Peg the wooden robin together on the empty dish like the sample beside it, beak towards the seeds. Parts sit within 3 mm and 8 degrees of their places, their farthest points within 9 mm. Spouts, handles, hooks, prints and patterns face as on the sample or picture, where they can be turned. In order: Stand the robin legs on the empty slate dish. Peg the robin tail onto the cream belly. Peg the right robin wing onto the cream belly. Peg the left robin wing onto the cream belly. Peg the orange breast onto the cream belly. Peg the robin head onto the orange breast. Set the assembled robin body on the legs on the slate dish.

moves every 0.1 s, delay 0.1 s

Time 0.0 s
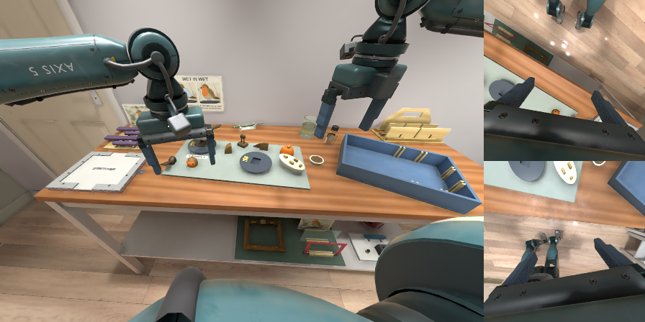C540 R553544324500600499596500527110e611502277 L466560314501600500404501472110e403511274 E484540

hold
B501499497
B504498488
B507495476
B510492465
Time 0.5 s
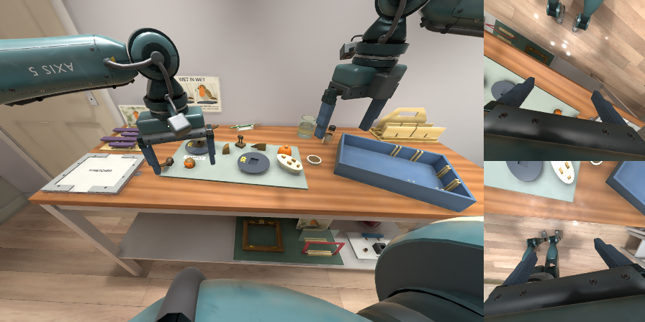C540 R554544324500600499596500527110e611502278 L466560314501600500404501472110e402511272 E484540

B513490454
B516488445
B519486437
B520485430
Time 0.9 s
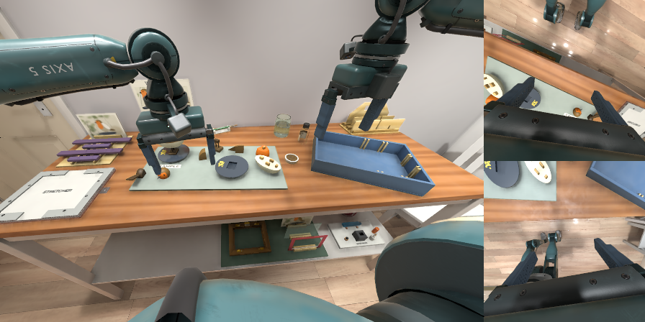C540 R554544324500600499596500527110e609502279 L466560314501600500404501472110e401511270 E484540

B521484425
B522483423
B523482423
B522483423
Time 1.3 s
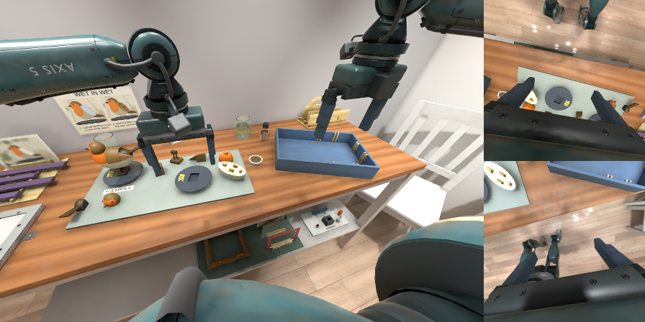C540 R554544324500600499596501527110e609502279 L466560314501600500404501472110e401511269 E484540

B521484426
B519485431
B518486437
B516488445
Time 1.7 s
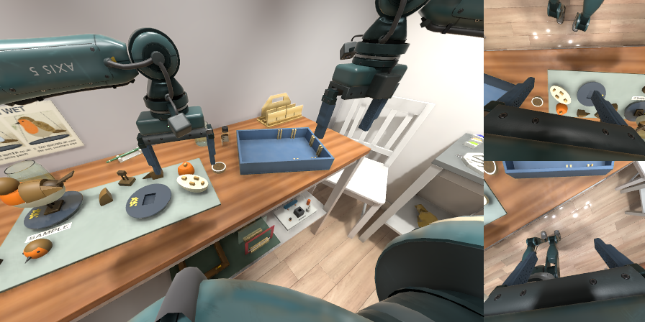C540 R553544324500600499596501527110e609502278 L466560314501600500404501472110e401511270 E484540

B514490454
B510492465
B507495476
B503498488
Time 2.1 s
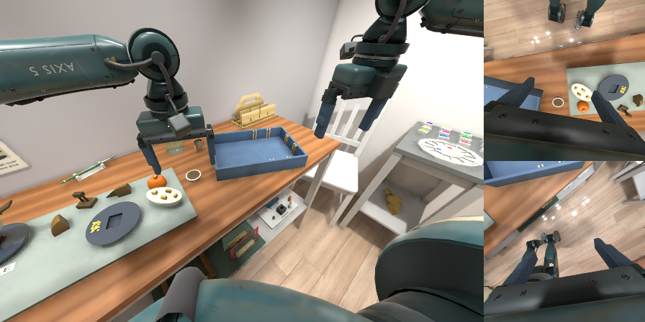C540 R553544324500600499596501527110e610502277 L466560314501600500404501472110e402511272 E484540

hold
hold
hold
hold
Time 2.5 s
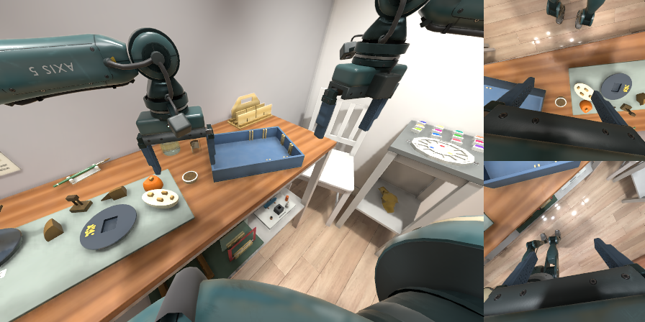C540 R553544324500600499596500527110e611502277 L466560314501600500404501472110e403511274 E484540

hold
E509500
E533499
E566499
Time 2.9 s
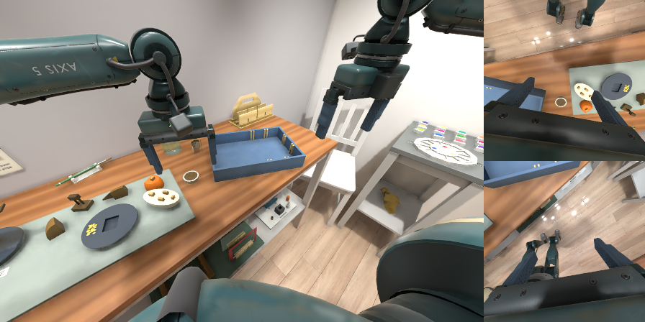C540 R555544323500600499597500526110e612502275 L468560315501600500403501474110e404511275 E485540

E598498
E622498
E632498
E627498
